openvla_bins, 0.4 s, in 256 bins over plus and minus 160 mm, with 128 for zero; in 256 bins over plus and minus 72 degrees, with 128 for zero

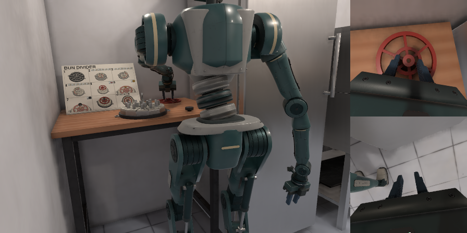R 576 419 1158, -3 90 44, 96 -10 25, 30. L -46 -131 1583, 3 71 71, 100 -4 0, 46. Base. Camera 1131, -4 -97 -22

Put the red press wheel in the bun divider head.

128 128 128 128 128 128 70 128 130 129 128 128 128 53 128 128 128
